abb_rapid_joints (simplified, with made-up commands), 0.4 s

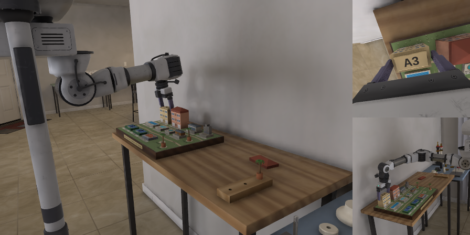R joints 0 97 -95 76 88 -85 76, 762 374 922, 17 0 -98, -1 -100 0, 99. Torso joints 631. Base. Camera 97 -851 1178, 49 84 -21, 86 -51 -5
MoveAbsJ [0.0,97.1,-94.5,75.7,88.3,-84.9,76.4], v10, fine, tool0;
g_MoveTo 99.0;
Set_torso [631.2];
Set_base [0.0,0.0,0.0];

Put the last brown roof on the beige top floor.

MoveAbsJ [0.3,100.8,-92.7,75.1,91.5,-87.6,75.2], v150, fine, tool0;
Set_torso [630.2];
Set_base [-0.1,-0.1,0.0];
